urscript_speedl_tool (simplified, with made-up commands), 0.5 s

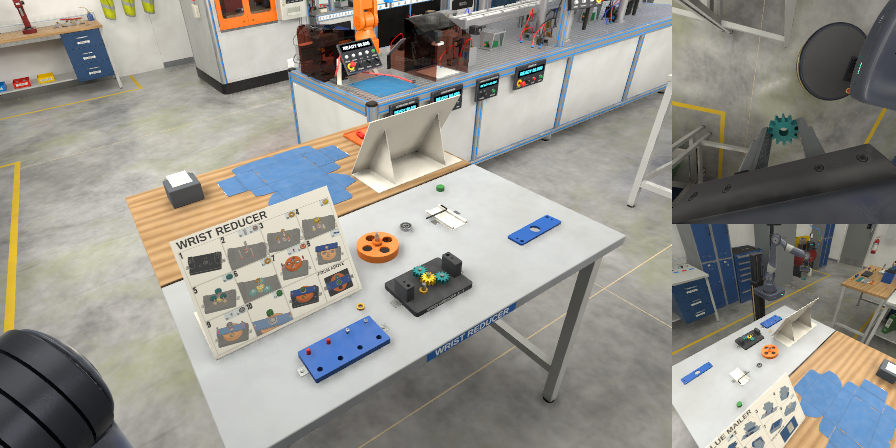R -519 603 297, 1 100 1, 87 -1 -49, 39. Base. Camera 834, -4 56 83, 100 8 0

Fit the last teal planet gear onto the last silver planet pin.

speedl(in_tool([0.000, -0.001, 0.000, 0.00, 0.00, 0.00]), a=5)
rq_move(255)
set_base([0.015, -0.085, -0.003])
